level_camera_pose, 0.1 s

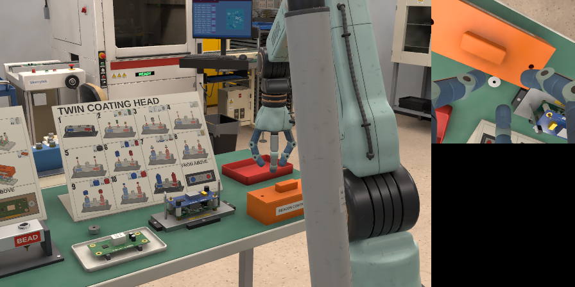R 141 401 1155, 1 100 0, -89 1 -46, 42, tips 0 -29 146, 25 15 146, -25 15 147. Base. Camera 1394, 0 29 96, 100 0 0
R535600539501600500411501454042t500500500i500500500m500500500 B500500500

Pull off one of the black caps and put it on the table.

R522600534501600500407500463042t500500501
